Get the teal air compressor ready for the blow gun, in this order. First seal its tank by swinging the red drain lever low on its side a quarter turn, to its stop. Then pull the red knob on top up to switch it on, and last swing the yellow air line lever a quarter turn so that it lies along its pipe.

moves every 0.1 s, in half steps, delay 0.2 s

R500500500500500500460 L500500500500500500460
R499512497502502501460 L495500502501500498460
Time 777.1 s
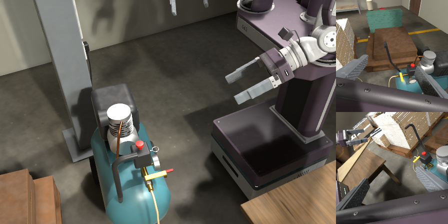C543 R513650548504547412406531513110e551572591 L535651436413547484495524597110e612567479

R496532494504502502460 L485500504502502496460
R494560489507504503460 L475500509502504494464
R489584485509506504460 L465502511503506493500
R486600483511508505466 L457504514504508491500
R485608480513510506500 L450504515507508490500
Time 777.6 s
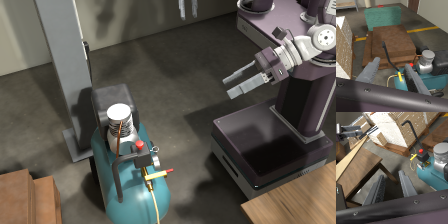C543 R512659546501550413406529516023e548574592 L531651437414550487498522597057e611567480

R485610480515510506500 L445504518507508490500
R486610481515510506500 L442504519505508489500
R486610483515510506500 L442504519505508489500
R484610482515510506500 L442502519507510488500
R484610482515510506500 L443502517507510488500
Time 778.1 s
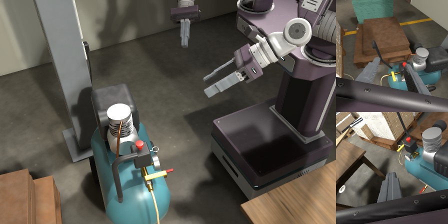C543 R508688541492558419406523525000e532585592 L517653442419559495507518598057e605568478

R486610481517510507500 L443504517507508488500
R486608483517510507500 L442504519507508490500
R484608482514510508500 L444502519507510490500
R484608482514510508500 L444502519506510487500
R484608482514510508500 L444502519506508487500
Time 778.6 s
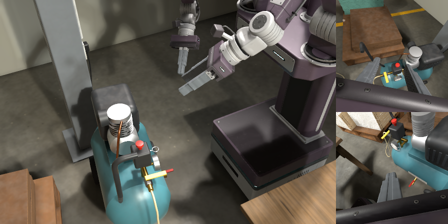C543 R504717536484567428407515535000e516605586 L501654447426568506517510598057e595572475

R482608481514510508500 L446502518507508490500
R482608481512510507500 L450502515506508492500
R484600482513510506500 L458502512505506493500
R485590485513510506500 L467500510503504493500
R488568488510508507500 L476498509502504494500
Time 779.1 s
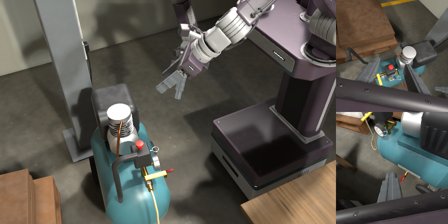C543 R500746531475574437410506543000e509630574 L487655451435575515525503597057e583580472

R491546492507506505500 L482498507
R493524495 L489500504503502499500
R496508498
hold
hold
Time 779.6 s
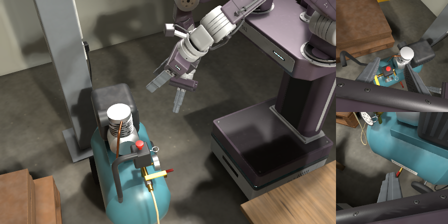C543 R498760528470577443412501547000e510644566 L481656453439577518528500596057e577585471

hold
hold
R500496500 L502496501
hold
hold
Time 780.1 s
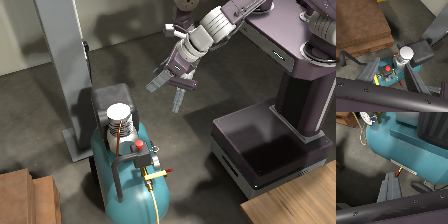C543 R497760528470577443412500547000e510645566 L481656453439577518528500596057e577585470

hold
hold
R502504501 L502504501
R502514501e501516498 L502512501e500516500
R500524500e501526498 L502524501e500528500
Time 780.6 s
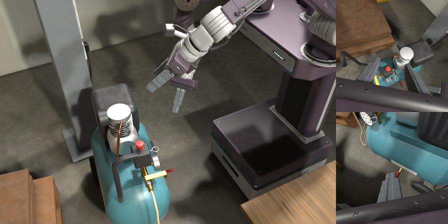C543 R497760528470577443412500547000e510644565 L481655453438577518528500596057e577585470

R500532500e501534498 L502532501e500538500
R500540500e501542498 L502540501e500540500
R502550501e501552498 L502550501e498544499
R502548501e501550498 L502550501e498544499
R502542501e501544498 L502542501e498544499
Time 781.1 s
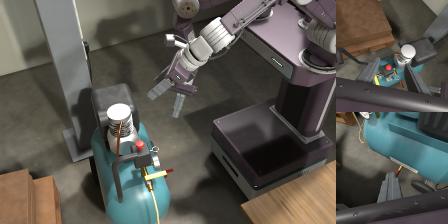C543 R497769528470577443412500548000e510652565 L481664453438577518528500596057e577592470

R500540500e501542498 L502538501e500542500
R500538500e501540498 L502536501e500540500
R500538500e501540498 L502538501e500540500
R502538501e501540498 L502538501e500542500
R502540501e501542498 L502542501e500544500
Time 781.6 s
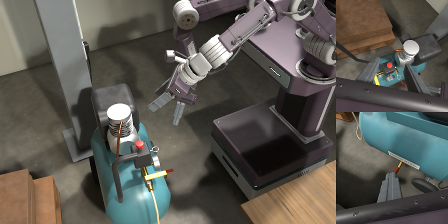C543 R497780528470577443412500548000e510664565 L481676453438577518528500596057e576603470

R500540500e501542498 L502540501e500544500
R500542500e501544498 L502542501e500544500
R500540500e501542498 L502538501e500542500
R502538501e500540500 L502538501e500542500
R502538501e500540500 L502538501e500542500
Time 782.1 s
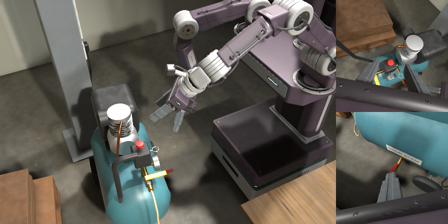C543 R497791528470577443412500548000e510675565 L481687453438577518528500596057e576614470

R500542500e501544498 L502542501e498544499
R500540500e501542498 L502540501e500542500
R500538500e501540498 L501538498e500542500
R500536500e500538500 L501536498e500542500
R502540501e500542500 L502540501e500542500
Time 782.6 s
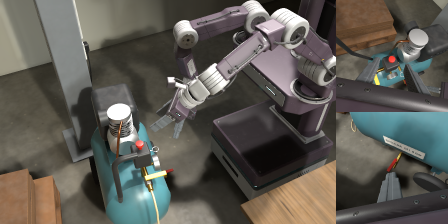C543 R497802528470577443412500547000e510686565 L481698453438577518528500596057e576625470

R502540501e500542500 L502540501e500542500
R500540500e501542498 L502540501e500542500
R500538500e501540498 L502538501e500542500
R500538500e501540498 L502536501e500542500
R500530500e498534499 L502530501e502540501
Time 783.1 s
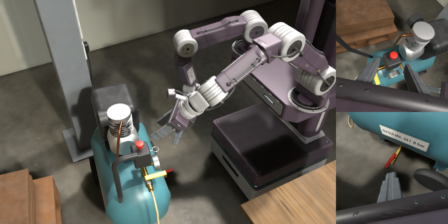C543 R497813528470577443412500548000e510696565 L481709453438577518528500596057e576636470

R500522500e498524499 L500522500e502534501
R502510501 L500512500e500520500
hold
R500500500
hold
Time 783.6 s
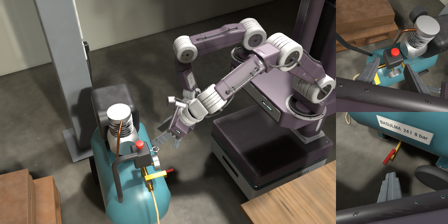C543 R497819528470577443412500547000e510704565 L481715453438577518528500596057e577644470

hold
L502498501
R500502500 L502500501
R496518489 L494506504
R488538477 L488512508
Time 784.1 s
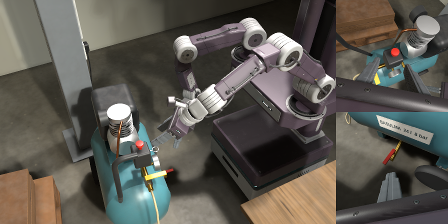C543 R497819528470577443412500547000e510704565 L481715453438577518528500596057e577644470

R481558468 L481520509
R477568462 L478524510
R478564460501500503500 L475528513
R481552463 L474528515
R490538463 L472528514499498502500
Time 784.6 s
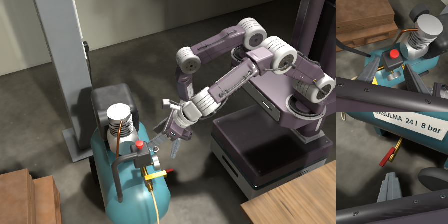C543 R493832521470577443412501547000e513715561 L477720455439577518528500596057e573647470

R499528461500500500500 L475528513
R508514460 L478524510
R516502459 L482520507
R519496456 L484518506
R516492448 L484518506
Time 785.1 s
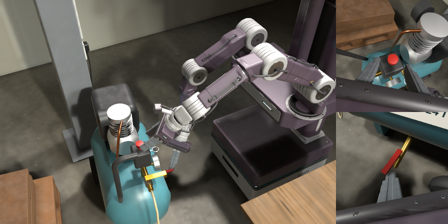C543 R492841511470577444412500548000e520725554 L470727458438577518527500596057e568653471

R509490443 L484516506
R502490440 L488516503
R488490441 L488516503
R473488445 L487516505
R463488449 L487514505
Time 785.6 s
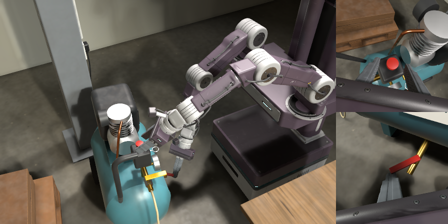C543 R495842501470578445412500548000e524725545 L466732460438577518527500596057e564658471

R453492452 L489512504
R444492458 L494506504
R441490470
R452490486 L502498501
R464488498 L499498502
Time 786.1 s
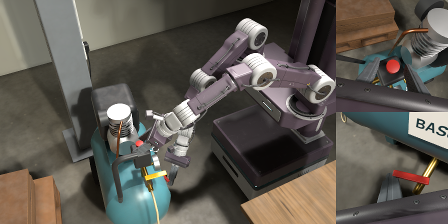C543 R489842491472578444411501546000e528730543 L463735460438577518527500596057e561662471

hold
L501498503
hold
R490484509 L502496501500500500460
R513480516 L501498503500500500460
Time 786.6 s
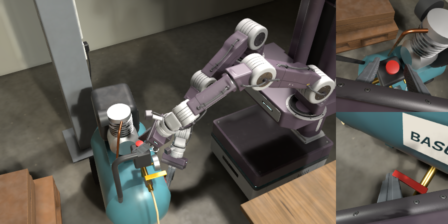C543 R486843489471577443411500545000e529733544 L463735461438576518527500596057e561662471

R531462524 L502496501500500500460
R550444541 L503496499499500502460
R553434553500502500540 L504500502500502500473
R547420557500500500540
R542416555500500500540 L504494500
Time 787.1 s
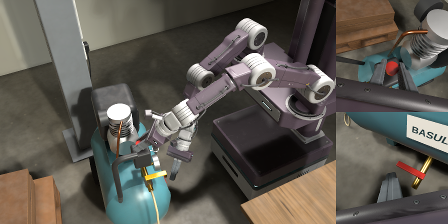C543 R494835496469577444412500547000e525722541 L462735461438576518527500596027e561662471

R535416550500500500540 L504488500
R526428542500500500540 L504480502
R519444532500498500540 L504474502
R511464520500498500536 L504480500
R507482509
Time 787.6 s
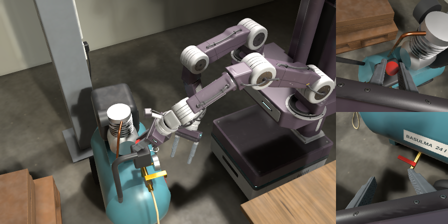C543 R503815508469577444412499548086e519701543 L462733461438577518528500596027e561662471

hold
hold
hold
hold
L504484500499500502517
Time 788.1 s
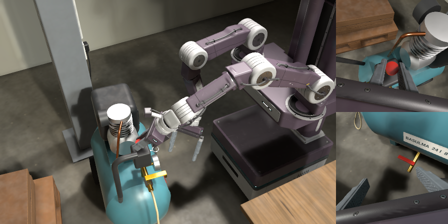C543 R504812510470577444412500547110e518697544 L462733461438577518528500596027e562662471

hold
hold
hold
L504500500
L520492498
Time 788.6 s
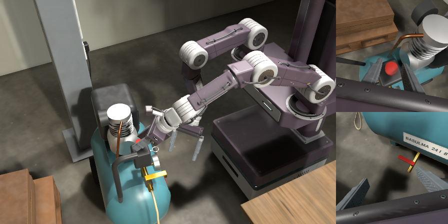C543 R504812510469577444412499547110e517697544 L463731461438576517528501596044e562661472

L544484493
L570494484501494498500
L587512474501488498460
L593532470500484496460
L590550469500484496460
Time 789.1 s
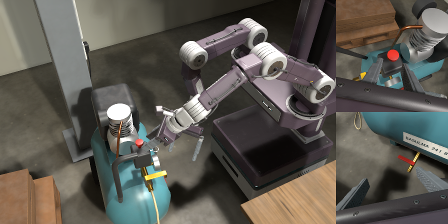C543 R504812510470577444412500547110e517697544 L473730458438576516525500597044e568653471

L562572477500482496460
L530590485500482496488
L505590493500486496500
L491574496499492497500
L483554493
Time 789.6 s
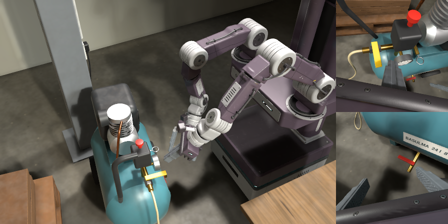C543 R504812510469577444412500547110e517697544 L488747452438578507510500599000e572649469

L484538487
L497518472500502500500
L508502462500506500500
L511496450497506501500
L507496444497506501500
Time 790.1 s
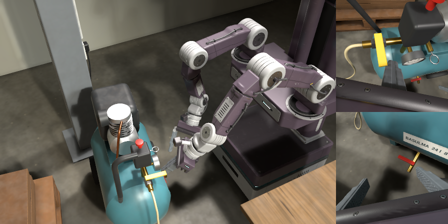C543 R504812510469577444412500547110e517697544 L486759449439579507510499600000e566658466

L498494443499508502500
L492494442499508502500
L482494445499508502500
L474494450497508501500
L465494455497506501500
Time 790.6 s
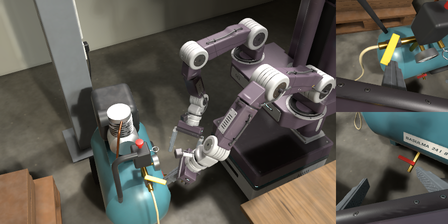C543 R504812510470577444412500547110e518697544 L487759437440579512519499598000e568663458

L460494461497506503500
L461496470
R500498500 L465500481
L476498490
L486498496
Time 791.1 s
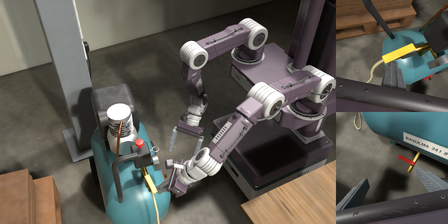C543 R504812510469577444412499547110e517697544 L479759428441579516525499597000e566676453

hold
hold
L509490504
L533480510
L557454509
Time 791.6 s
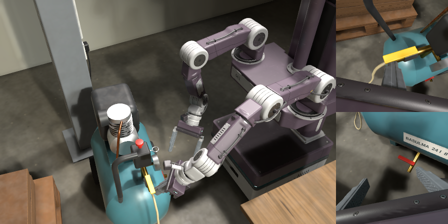C543 R504812510469577444412499547110e518697544 L478759428440579515524500597000e565679452

L573436503500502500540
L572422498501502498540
L568416494501500498540
L561416494501500498540
L553422494501502498540
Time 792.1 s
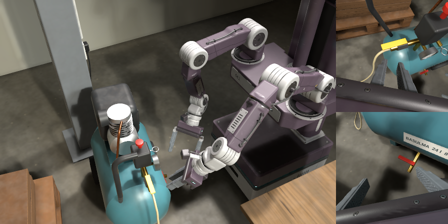C543 R504812510470577444412499547110e517697544 L493745428439578514524501597038e573660454

L542438494501502498540
L528456495501500498530
L515476500
hold
L502496501
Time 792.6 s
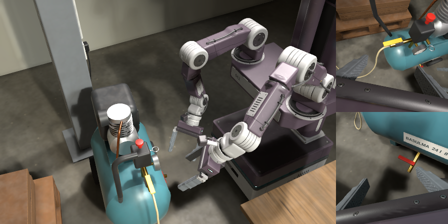C543 R504812510469577444412499547110e518697544 L504730426440579514524501597110e584647457

hold
hold
hold
hold
hold
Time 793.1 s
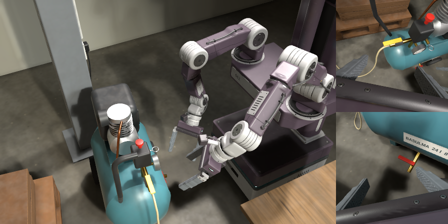C543 R504812510469577444412499547110e518697544 L504729426440579515524500597110e584646457

hold
hold
hold
hold
hold
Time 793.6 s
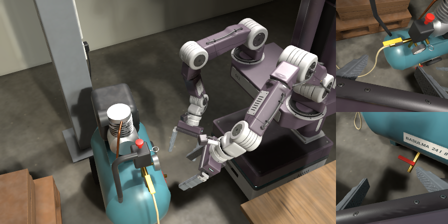C543 R504812510469577444412499547110e518697544 L504729426440579515524500597110e584646457

hold
hold
hold
hold
hold
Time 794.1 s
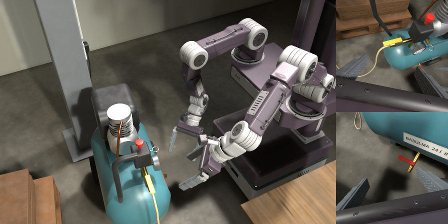C543 R504812510469577444412499547110e518697544 L504729426440579515524500597110e584646457

done
